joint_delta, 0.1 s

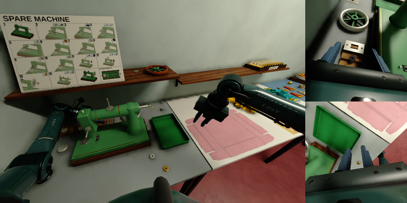R joints 74 50 -67 112 -98 91 85, 455 -185 991, 15 15 -98, -43 -88 -20, 26. L joints 38 33 6 49 -101 92 -89, 567 375 872, 35 -76 -55, -91 -41 -3, 77. Torso joints 402. Base. Head 4 36. Camera 117 6 1346, 80 6 -59, 7 -100 0

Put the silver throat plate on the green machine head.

L557482459396482498443500 B500500500
